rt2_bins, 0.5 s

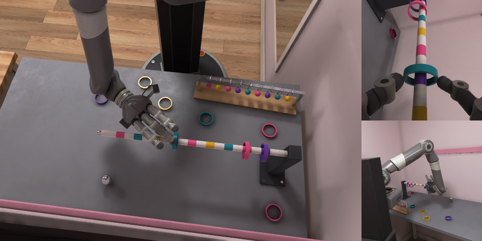R 618 -173 1003, 78 61 -13, 24 -10 97, 51, tips 0 -40 176, 30 105 171, 0 34 178, -30 105 171. Base. Camera 881 -191 1784, -37 7 -92, 20 98 0

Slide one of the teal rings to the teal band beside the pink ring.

0 159 222 126 128 128 128 195 128 128 128 128 128 128 128 128 128 128 128 128 128 128 128
